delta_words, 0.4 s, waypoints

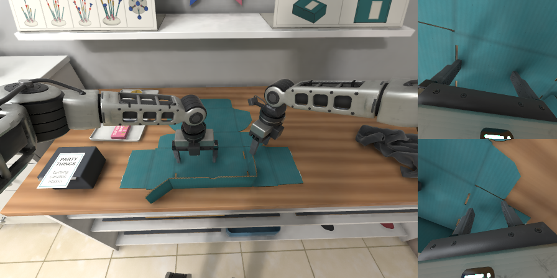R 174 464 387, -5 100 -2, 74 5 67, 60. L -42 484 349, 0 100 1, 100 0 2, 110. Base. Head 4 48. Camera 499, 0 74 67, 100 0 0

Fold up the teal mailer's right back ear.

R right 4 away 23 tipnear 1 cw 18 tipleft 1 L left 1 down 12 near 2 tipaway 0 open 1 B500500500
